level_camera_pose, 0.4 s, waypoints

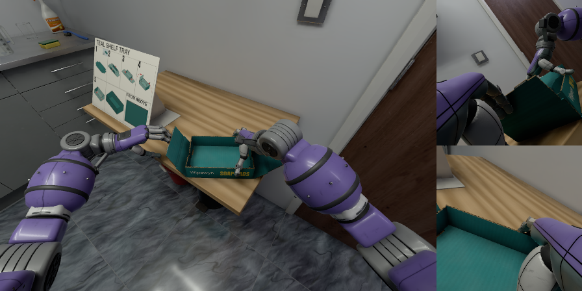R 58 437 378, -34 94 1, 3 -1 100, 96, tips 19 -37 107, 21 129 107, 4 129 109, -12 130 105. L -181 414 387, 65 72 24, -67 69 -25, 53, tips 15 -13 124, 21 -81 125, 4 -80 125, -12 -81 121. Base. Head 0 46. Camera 475, 0 72 70, 100 0 0
R514609344466594501503499600096t500500500i500500500m500500500r500500500 L455604347565572524433569475053t500500500i500500500m500500500r500500500 B500500500 E500500

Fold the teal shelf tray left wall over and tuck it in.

R514612344466594503503498600096t496505504i500497502m500499500r500498502 L468602347574564520438577484052i501501500
